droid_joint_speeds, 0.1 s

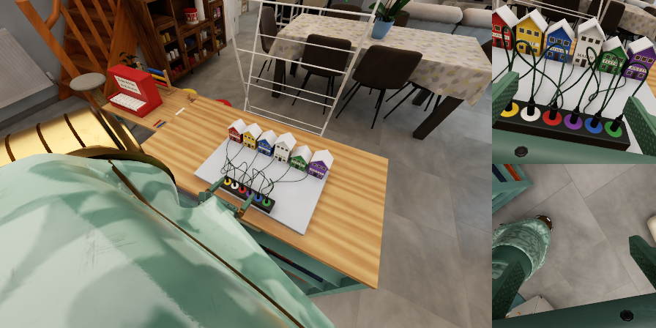R joints 91 -7 69 106 29 144 24, 336 -500 444, 0 0 -100, 0 -100 0, 110. L joints 3 59 -83 119 -31 -112 -22, 272 314 154, 94 27 -21, 28 -96 1, 110. Torso joints 449. Base. Head 48 52. Camera 84 56 699, 41 46 -79, 74 -67 0

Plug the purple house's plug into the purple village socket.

[0.00, 0.00, 0.00, 0.00, 0.00, 0.00, 0.00, 0.00, -0.03, 0.09, 0.01, 0.16, 0.03, -0.03, -0.05, 0.00, 0.000, 0.000, 0.000, 0.00, 0.00, 0.00]
